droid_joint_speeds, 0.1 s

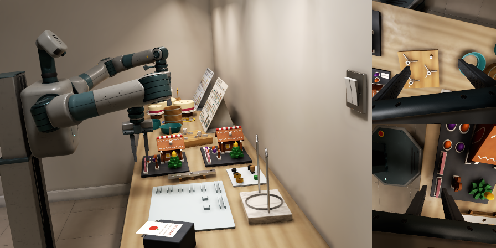R joints 103 22 -105 133 -89 75 23, 398 -51 78, 0 0 -100, 100 -5 0, 39. L joints 115 65 -101 101 -78 99 -128, 553 451 226, 0 0 -100, -28 96 0, 128. Torso joints 609. Base. Camera 411 -1873 643, 10 97 -23, 99 -13 -8

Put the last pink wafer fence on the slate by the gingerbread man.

[0.32, -0.02, 0.34, 0.14, 0.51, 0.09, 0.11, 0.69, 0.00, 0.00, 0.00, 0.00, 0.00, 0.00, 0.00, 0.00, 0.000, 0.000, 0.000, 0.00]
